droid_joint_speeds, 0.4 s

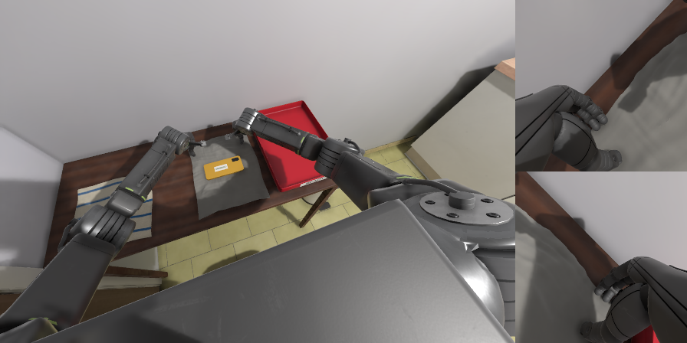R joints 45 22 -58 67 24 -54 42, 634 -132 13, 0 0 -100, 100 5 0, 35, tips 13 16 104, 18 64 106, 3 63 105, -10 64 102, -23 66 92. L joints 46 11 -56 60 20 -54 39, 639 61 13, 0 0 -100, -99 12 0, 34, tips 13 -16 105, 18 -63 105, 4 -63 105, -11 -64 103, -23 -66 92. Torso joints 778. Base. Camera 116 -24 631, 47 -17 -86, -34 -94 0

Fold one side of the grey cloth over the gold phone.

[-0.01, 0.01, 0.00, 0.03, -0.01, -0.01, 0.01, 0.68, -0.001, 0.014, -0.001, 0.000, -0.014, 0.000, 0.000, -0.012, 0.000, 0.000, -0.012, 0.000, 0.000, -0.010, 0.000, -0.02, 0.01, 0.00, 0.02, -0.01, -0.01, 0.01, 0.67, -0.001, -0.014, 0.000, 0.000, 0.010, 0.000, -0.002, 0.010, -0.002, 0.000, 0.015, -0.002, 0.002, 0.008, 0.001, -0.001, 0.000, 0.000, 0.000]
